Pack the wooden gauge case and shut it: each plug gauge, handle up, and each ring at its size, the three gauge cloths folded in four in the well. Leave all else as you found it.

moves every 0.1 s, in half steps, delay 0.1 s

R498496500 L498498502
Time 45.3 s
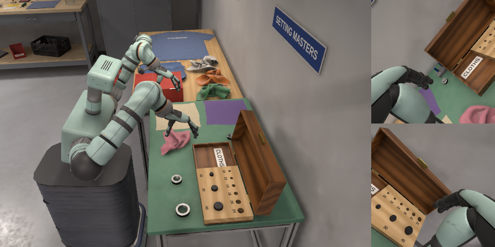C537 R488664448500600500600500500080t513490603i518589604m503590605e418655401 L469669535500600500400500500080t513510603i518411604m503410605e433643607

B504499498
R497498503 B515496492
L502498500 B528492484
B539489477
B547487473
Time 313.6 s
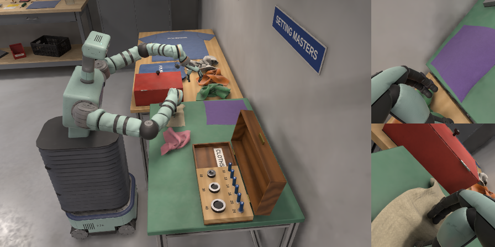C537 R471748602500600501496499600037t512511604i517561605m504561605e446708511 L500714637500600499400499499046t513490605i518431606m503432605e421684684

Rt500505500i500495500m500495500
Rt500505500i500495500m500495500
Rt500505500i500495500m500495500
Rt501505500i500495500m500495500
Rt501505500i500495500m500495500
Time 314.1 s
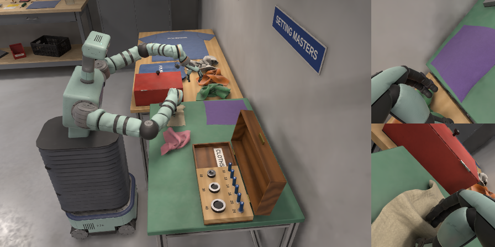C537 R471748602500600501496499600027t512515604i517555605m504554605e446708511 L500714637500600499400500499046t513490605i518431606m503432605e421684684

Rt501505500i500495500m500495500
Rt500505500i500494500m500495500
Rt500505500i500494500m500495500
R500504498t500505500i500494500m500495500
Rt500506500i500494500m500495500
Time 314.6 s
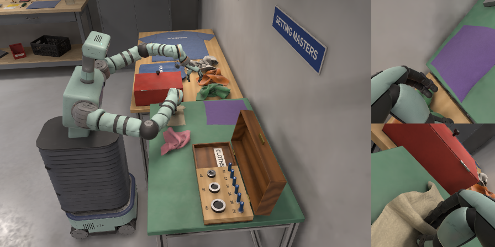C537 R471748602500600501496498600013t513521604i517547606m504546605e446708511 L500714637500600499400500499046t513490605i518431606m503432605e421684684

Rt500506500i500494499m500495500
R498504498t500506500i500494499m500495500
Rt500506500i500494498m500495500
Rt500505500m500495500
Rt501507498i500497499m500498498
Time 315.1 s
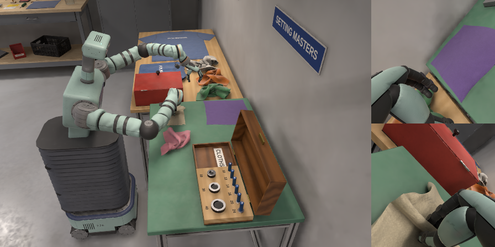C537 R471748602500600501496499600003t512525605i518541605m504541606e446708511 L500714637500600500400500499046t513490605i518431606m503432605e421684684

Rt501512497i499495498m500497498
Rt502514496i499493498m500496498
hold
hold
Rt502513496
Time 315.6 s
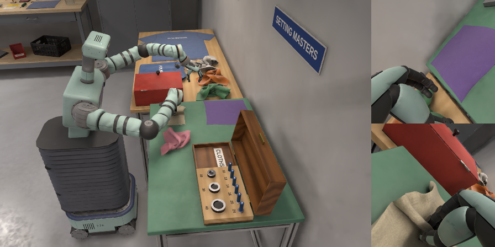C537 R471748602500600501496499600000t512526605i517539604m503539605e446708511 L500714637500600499400500499046t513490605i518431606m503432605e421684684

Rt502514496i499494497
hold
R498496498
R498488498
R500476498t502514496
R498466498
R496460499
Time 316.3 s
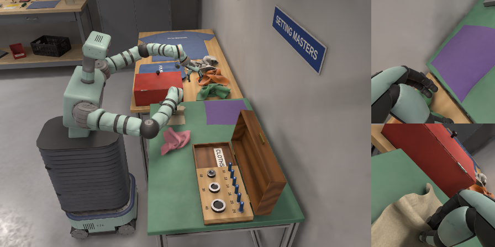C537 R471743602500600501496499600000t512526605i517538604m503539606e447705511 L501714637499600499400499499046t513490605i518431606m503432605e421684684

R498456500
R498456500
R498454498
R498456498
R498456500498500500500
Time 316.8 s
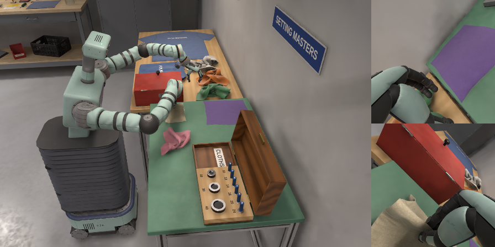C537 R471732602500600501496499600000t512526605i517538604m503539606e447699511 L501714637499600499400499499046t513490605i518431606m503432605e421684684

R498456498
R499456496
R501458494
R502460489
R503464485500510500500
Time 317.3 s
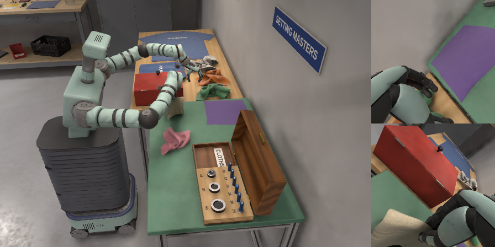C537 R471722601500600500496500600000t512526605i517538604m503539606e447693512 L501714637499600499400499499046t513490605i518431606m503432605e421684684

R504466481500520500500
R504468474500526500500
R506472472500528500500
R507474470500530500500
R509474467500530500500
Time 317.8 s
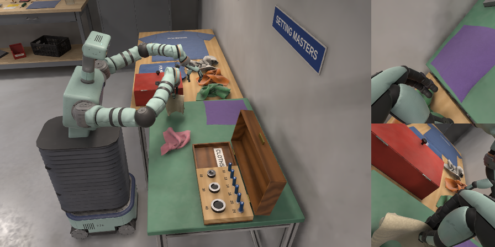C537 R473713595500600501518499598000t512526605i517538604m503539606e445686506 L501714637499600499400499499046t513490605i518431606m503432605e421684684

R509476467500526500500
R508478472500524500500
R505482478498520500500
R502486483498514500500
R500490490
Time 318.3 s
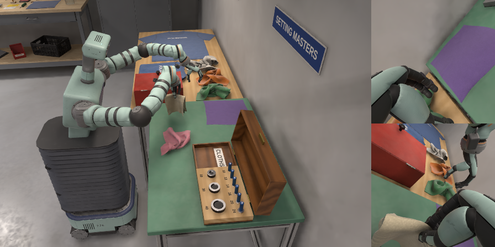C537 R476708587499600500541500591000t512526605i517538604m503539606e441680498 L501714637499600499400499499046t513490605i518431606m503432605e421684684

R498494498500502498500
R498496500
hold
hold
hold
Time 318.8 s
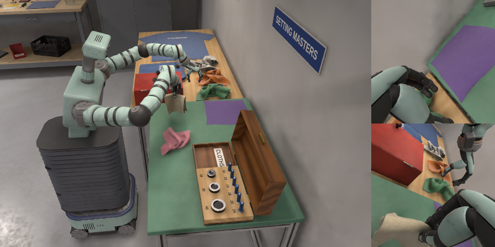C537 R476707586500600500542500591000t512526605i517538604m503539606e441680498 L501714637499600499400499499046t513490605i518431606m503432605e421684684

hold
hold
hold
hold
hold
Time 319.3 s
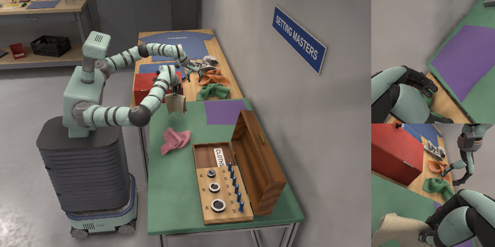C537 R476708586500600500542500591000t512526605i517538604m503539606e441680498 L501714637499600500400499499046t513490605i518431606m503432605e421684684

hold
hold
hold
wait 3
R499498488500504500500
R501498477500508500500
